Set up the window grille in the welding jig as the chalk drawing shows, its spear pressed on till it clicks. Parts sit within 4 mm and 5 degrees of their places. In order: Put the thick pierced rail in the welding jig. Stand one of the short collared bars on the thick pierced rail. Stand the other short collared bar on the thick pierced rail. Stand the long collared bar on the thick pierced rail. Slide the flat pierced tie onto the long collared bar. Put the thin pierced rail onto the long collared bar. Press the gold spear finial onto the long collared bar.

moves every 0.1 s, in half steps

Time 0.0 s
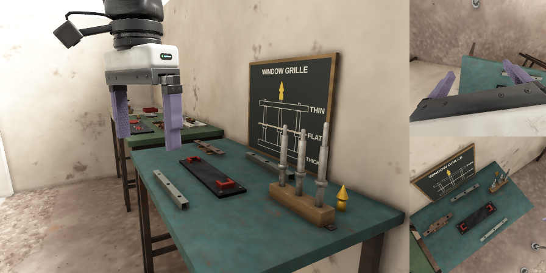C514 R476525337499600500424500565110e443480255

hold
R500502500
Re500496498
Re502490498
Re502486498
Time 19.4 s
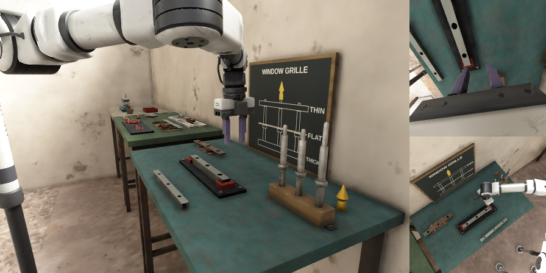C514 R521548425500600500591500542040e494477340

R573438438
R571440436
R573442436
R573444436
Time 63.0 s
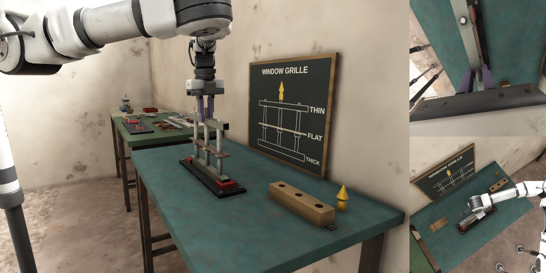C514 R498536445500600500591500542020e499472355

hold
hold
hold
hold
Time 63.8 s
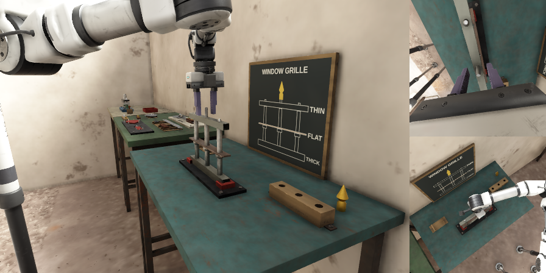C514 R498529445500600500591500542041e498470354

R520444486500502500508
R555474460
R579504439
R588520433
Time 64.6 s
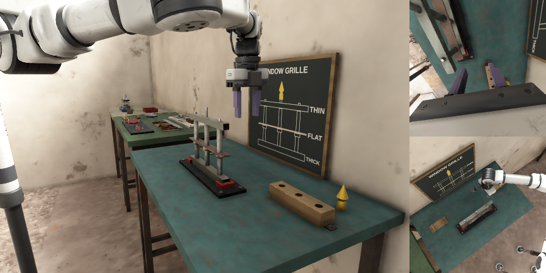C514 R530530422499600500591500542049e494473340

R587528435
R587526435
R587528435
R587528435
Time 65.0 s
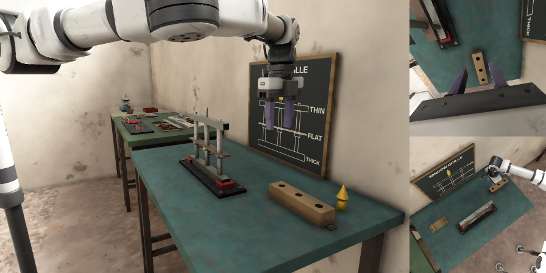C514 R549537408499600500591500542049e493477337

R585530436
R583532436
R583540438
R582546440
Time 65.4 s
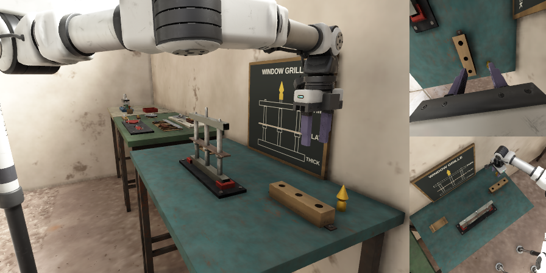C514 R568545394499600501591500542049e494481340

R573558446
R562572455
R546574468
R527562482498500498500
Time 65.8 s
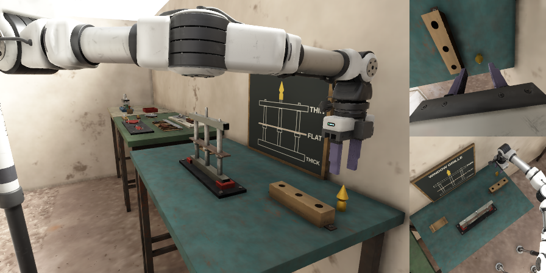C514 R580559385499600500591501542049e497489348

R511540494
R502518500
hold
hold
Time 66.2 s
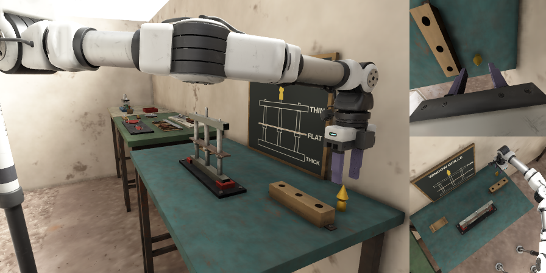C514 R580563385500600500591500542049e498492350

R499506506
R498518509
R497544507
R500564502
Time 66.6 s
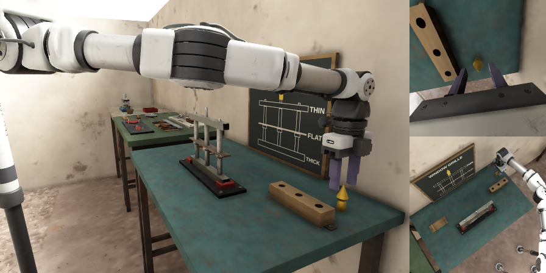C514 R580570386500600500591500542049e498494351

R500558500
R500536500
R500514500
R500504500
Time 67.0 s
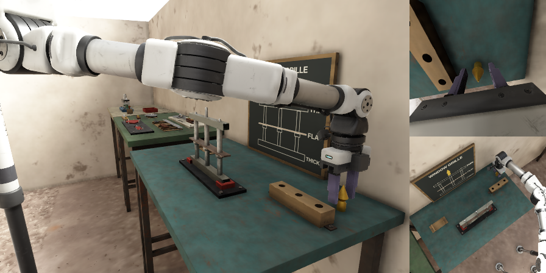C514 R580576386500600500591500542049e498499354

hold
R500500500500500500460
R500500500500500500460
R500500500500500500460
hold
R500500500500500500466
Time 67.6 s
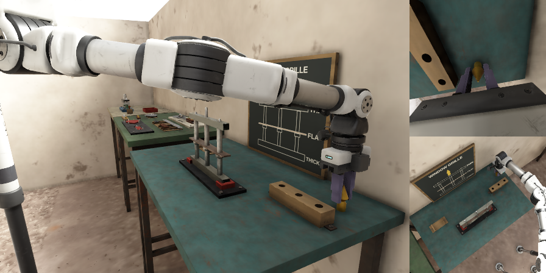C514 R580577386500600500591500542025e498499354

hold
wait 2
R500488500
R496474503
R481458516
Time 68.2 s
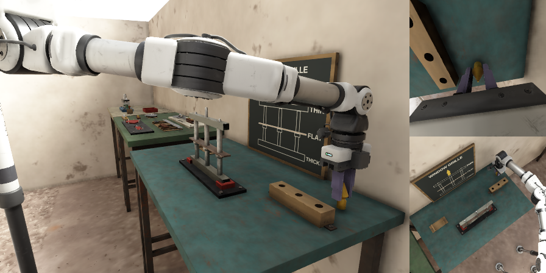C514 R580574386500600500591500542024e498497353

R459448531
R441444543
R433444551
R428444556
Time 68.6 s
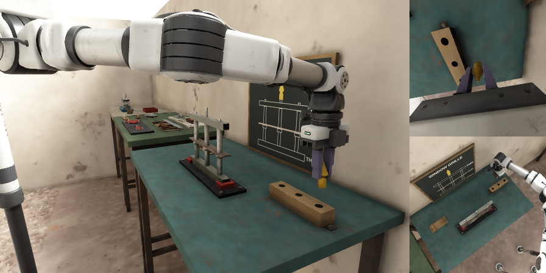C514 R568562395500600499591500542024e495490343

R426446556e488478472
R425446554e492478479
R426448556
R426448556
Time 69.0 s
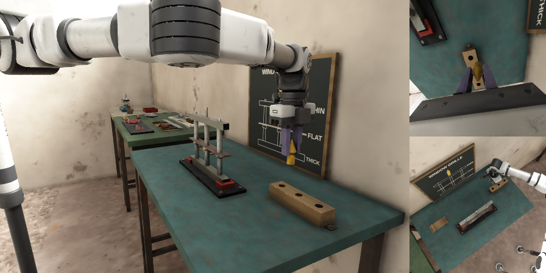C514 R552551406500600499591500542024e493485338

R426446558
R426446558500500502500
R426446558
R426446556
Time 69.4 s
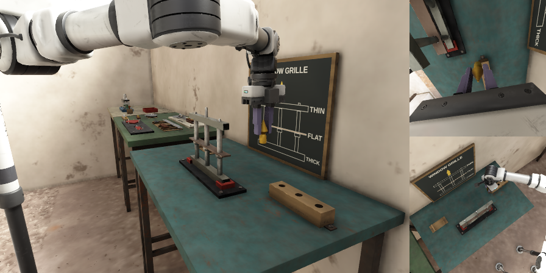C514 R536539418500600499591500542024e493478339

R426446556
R426448556500500502500
R426448556
R428448556
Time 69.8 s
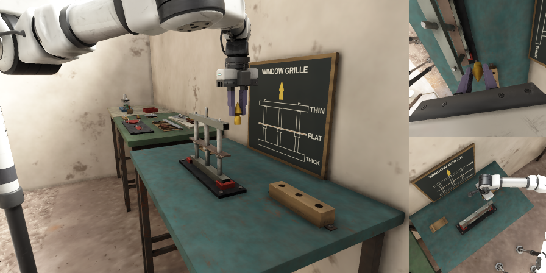C514 R519528430500600499591501542024e495472343

R428448556
R428448556
R429450553500498502500
R445460542
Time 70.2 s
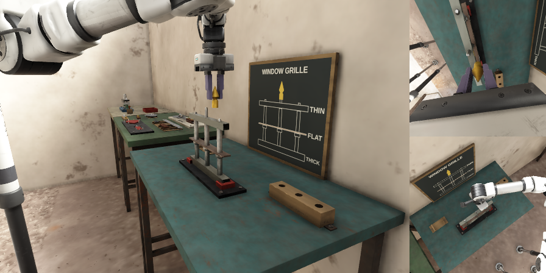C514 R504517441499600499591501542024e496465352

R463472528
R480486514
hold
hold
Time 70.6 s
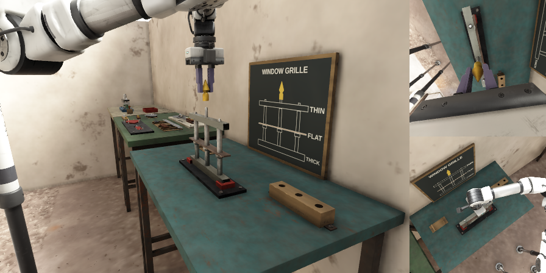C514 R499513445499600499591501542024e497462356

hold
R502516500502500500500
R502532500502500498500
R500532500502500498500
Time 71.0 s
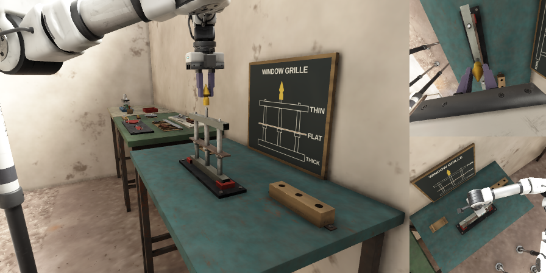C514 R499517445500600500591500542024e497464355

R500526500
R500526500
R500530500
R500526500
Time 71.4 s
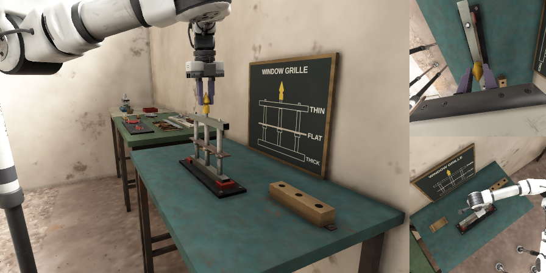C514 R499523445500600500591500542024e498467355

R500518500
R500522500
R500526500
R502526500
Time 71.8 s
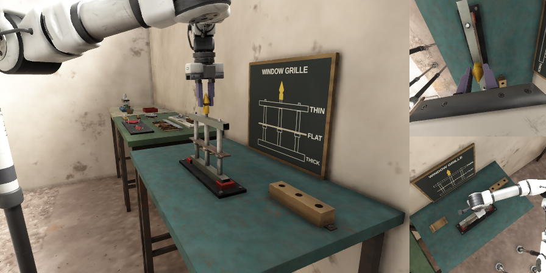C514 R499524445500600501590499543025e498467355

R502522498
hold
hold
R500510500
R500502500
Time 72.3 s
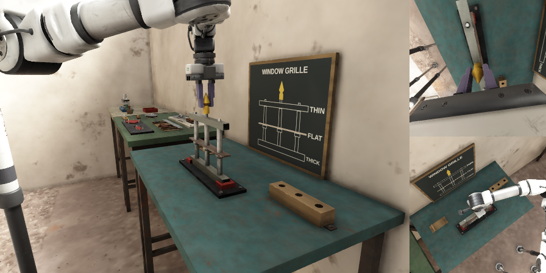C514 R499524445500600501591499542024e498468354

R500496500
R500494498
R500490498
R498488500
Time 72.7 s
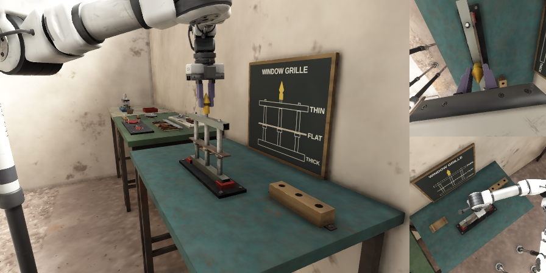C514 R499524445500600501591500542024e498467354

hold
hold
hold
R500498498
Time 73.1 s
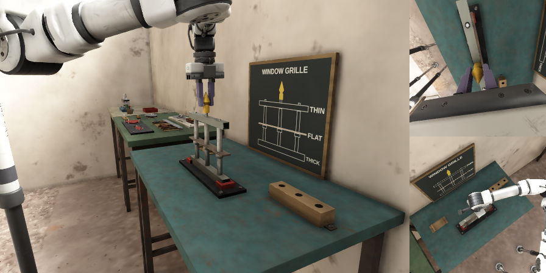C514 R499524445500600500591500542024e498467355

R500504498500500500526
R500504500
hold
hold
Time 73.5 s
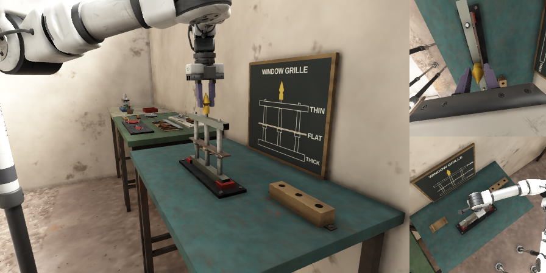C514 R499524445500600500591500542036e498467355

hold
hold
R500498498
R500484500e500500500
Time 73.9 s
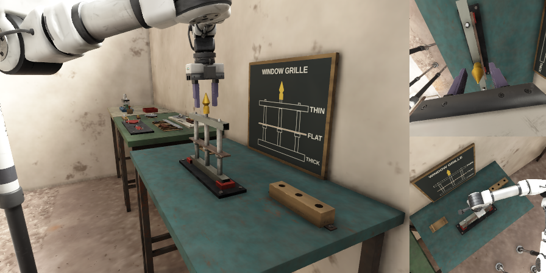C514 R499524445500600500591500542050e498467355

R500466500
R498448500
R495436497
R473432489
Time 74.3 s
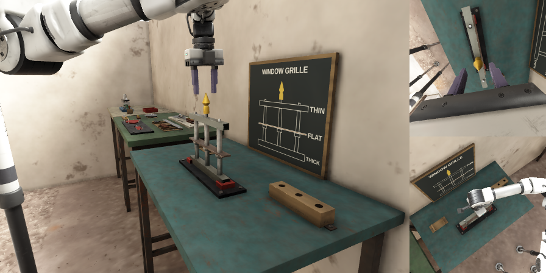C514 R498512444500600500591500542050e497463355

R448436478
R428456470
R421476465
R434490469
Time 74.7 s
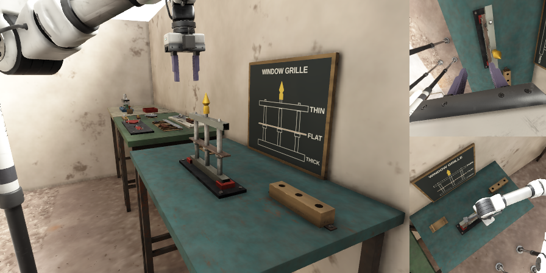C514 R483503438501600500591499542050e493457349

R453498479
R475502489
hold
hold
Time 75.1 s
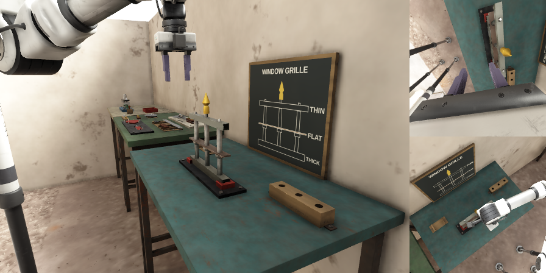C514 R478504435500600500591499542050e492456347

hold
hold
hold
hold
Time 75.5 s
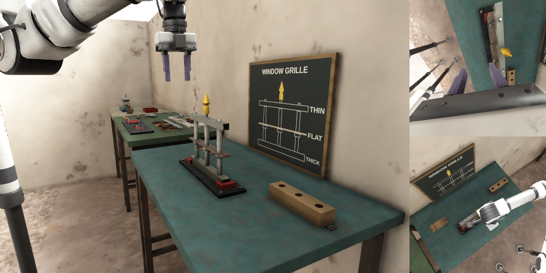C514 R478504435500600500591500542050e492456347

hold
hold
hold
hold
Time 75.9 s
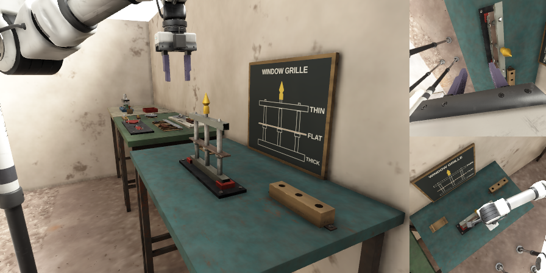C514 R478504435500600500591500542050e492456347

done
